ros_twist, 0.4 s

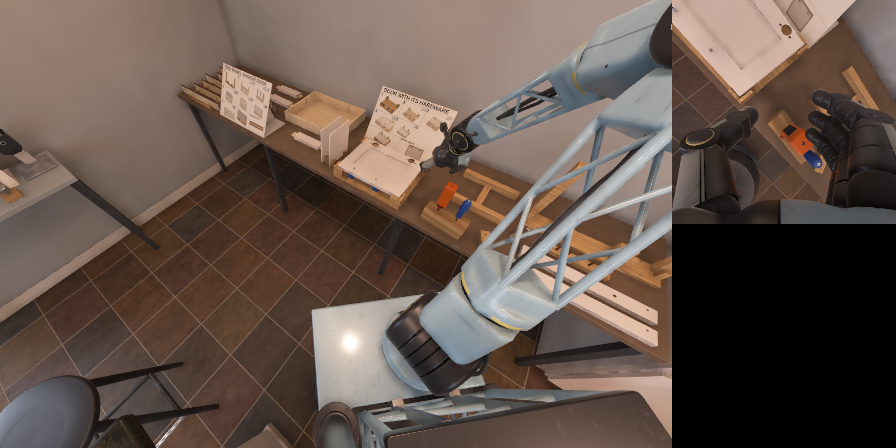R 645 -287 293, 47 -17 -87, 2 -98 20, 68, tips 0 -47 176, 30 44 178, 0 44 178, -30 44 178. Base. Head -8 56. Camera 11 194 922, 56 -7 -83, -13 -99 0

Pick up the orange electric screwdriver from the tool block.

twist: {linear: {x: -0.054, y: -0.059, z: 0.006}, angular: {x: -0.12, y: 0.37, z: 0.47}}
gripper: {position: 0.068}
thumb: {thumb_x: 0.000, thumb_y: 0.000, thumb_z: 0.000}
index: {index_x: 0.000, index_y: 0.000, index_z: 0.000}
middle: {middle_x: 0.000, middle_y: 0.000, middle_z: 0.000}
ring: {ring_x: 0.000, ring_y: 0.000, ring_z: 0.000}
cmd_vel: {linear: {x: 0.000, y: 0.000}, angular: {z: 0.000}}
head: {pan: 0.00, tilt: 0.00}
